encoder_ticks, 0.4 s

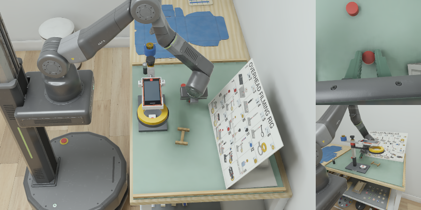R joints 5 62 74 36 53 61, 598 4 34, 0 47 -88, 100 0 0, 22. Torso joints 483. Base. Camera 411 -1125 1285, 2 66 -75, 100 -4 -1
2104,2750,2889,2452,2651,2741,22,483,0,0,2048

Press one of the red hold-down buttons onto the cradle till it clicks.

2183,2815,2826,2605,2799,2596,0,483,0,0,2048
